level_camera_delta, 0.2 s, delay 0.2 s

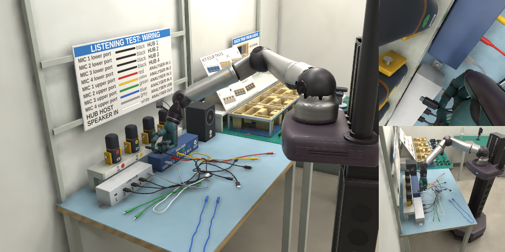R -172 605 1353, -63 31 -71, 18 95 26, 0, tips 17 37 107, 19 52 108, 6 45 63, -10 43 56, -22 42 51. Base. Camera 729, -2 35 94, 100 4 0

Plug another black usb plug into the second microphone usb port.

R479518515500500499500t502516491i503485490r500500500l501499501
